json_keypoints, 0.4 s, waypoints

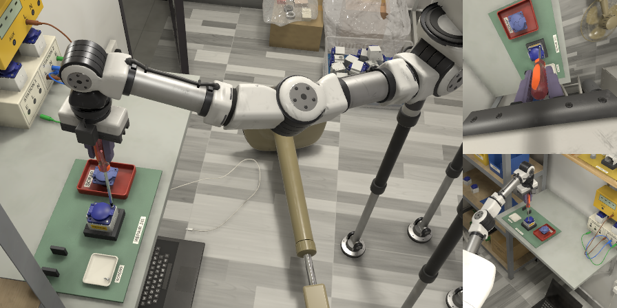R 938 -13 255, 6 -2 -100, -86 50 -7, 22. Base. Camera 883 662 1066, -18 -59 -79, -96 29 0
{"arm": {"points": [929.9, -10.8, 375.2, 956.0, -23.6, 256.9, 919.5, -2.4, 254.1]}, "base": [0.0, 0.0, 0.000]}

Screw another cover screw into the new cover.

{"arm": {"points": [934.0, -10.4, 364.3, 948.8, -18.4, 245.1, 932.1, -6.8, 243.9]}}
